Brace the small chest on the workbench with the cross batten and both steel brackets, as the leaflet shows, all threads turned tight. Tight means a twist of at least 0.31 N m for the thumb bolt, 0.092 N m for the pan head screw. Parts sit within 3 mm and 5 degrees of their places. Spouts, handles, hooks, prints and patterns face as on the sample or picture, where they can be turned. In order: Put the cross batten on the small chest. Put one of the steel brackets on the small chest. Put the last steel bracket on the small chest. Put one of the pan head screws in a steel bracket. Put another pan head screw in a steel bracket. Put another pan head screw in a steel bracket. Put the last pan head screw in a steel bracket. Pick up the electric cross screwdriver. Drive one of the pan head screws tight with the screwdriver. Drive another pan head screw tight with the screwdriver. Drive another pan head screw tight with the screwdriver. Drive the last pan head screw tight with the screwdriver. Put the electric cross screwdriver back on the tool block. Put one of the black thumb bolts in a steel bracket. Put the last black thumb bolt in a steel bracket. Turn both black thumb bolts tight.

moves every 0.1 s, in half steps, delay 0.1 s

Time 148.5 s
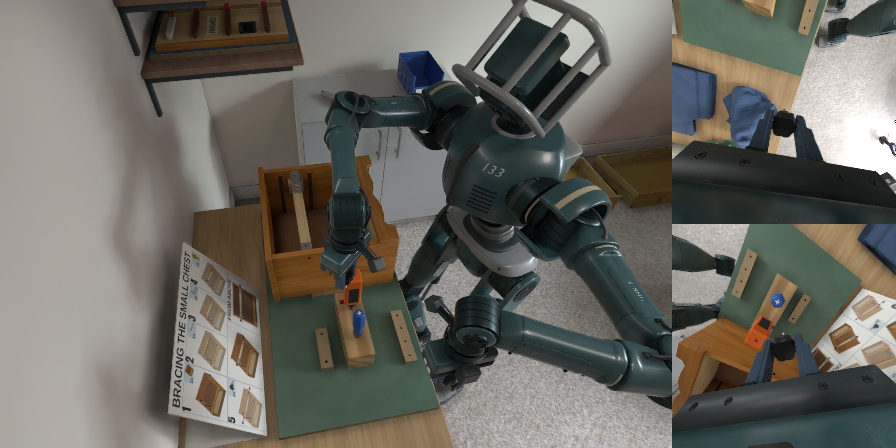C548 R506687374500600499440499420028e506631449 L551692323500600501598500522029e623648308

R532544490
R513534496
R502520498
R500512498
hold
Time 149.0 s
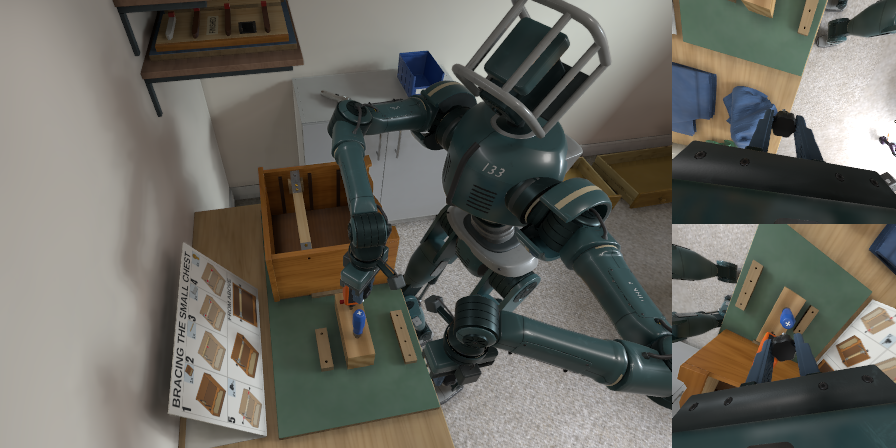C548 R514696371500600499440500420028e507634446 L551692323500600501598500522029e623648308

hold
hold
B500498497
B501494488
B502488476
